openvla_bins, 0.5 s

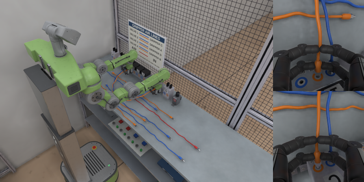R 132 -3 1733, -30 49 82, -59 -77 25, 0, tips 18 -9 130, 18 5 130, -18 9 129, -18 -14 128. L -105 -183 1930, -30 49 82, -61 -76 24, 0, tips 19 8 129, 18 -6 129, -18 -12 128, -18 11 128. Base. Camera 1217, 1 -73 -68

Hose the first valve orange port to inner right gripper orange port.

130 127 129 128 128 128 0 128 128 128 128 128 128 128 128 128 128 128 128 129 128 129 128 128 128 0 128 128 128 128 128 128 128 128 128 128 127 129 128 128 128
